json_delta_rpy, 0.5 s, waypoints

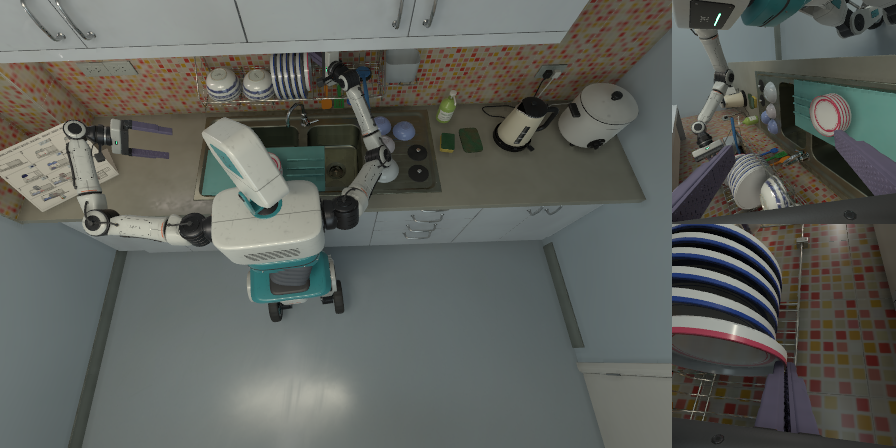R 749 -194 438, 86 49 -17, 22 -6 97, 2. L 402 362 398, 8 -86 -50, -5 50 -86, 128. Base. Camera -391 -174 1350, 39 -3 -92, -12 -99 -2

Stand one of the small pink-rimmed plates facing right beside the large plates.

{"right": {"position": {"x": 25.3, "y": -5.4, "z": -43.1}, "rotation": {"roll": 1.8, "pitch": 11.8, "yaw": -0.7}, "grip": 0.00}, "left": {"position": {"x": -0.1, "y": 0.1, "z": 0.1}}, "base": {"forward": -0.1, "left": 0.0, "turn_left": 0.0}}
